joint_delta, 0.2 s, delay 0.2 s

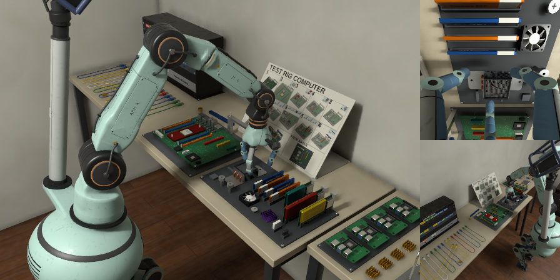R joints 14 17 102 3 50 -166, 446 -114 65, 0 0 -100, -86 50 0, 82, tips 0 -49 146, 42 24 146, -42 24 147. Torso joints 156. Base. Camera -385 -991 891, 50 69 -52, 81 -59 0

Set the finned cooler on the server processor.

R482475529499495533501t500500500i500500500m500500500 B500500500
